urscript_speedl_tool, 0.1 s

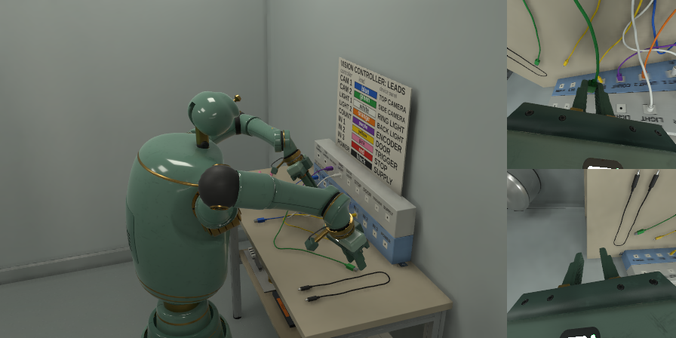R 242 750 1099, 37 90 22, -51 0 86, 31. L 194 809 1639, 53 82 -21, 35 1 94, 15. Base. Camera 1766, -1 40 91, 100 3 0

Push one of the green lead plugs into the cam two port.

speedl(in_tool([0.000, 0.000, 0.000, 0.00, 0.00, 0.00]), a=5) # right
rq_move(184) # right
speedl(in_tool([0.153, 0.235, -0.107, -0.29, -0.01, -0.39]), a=5) # left
rq_move(255) # left
set_base([0.000, 0.000, 0.00])
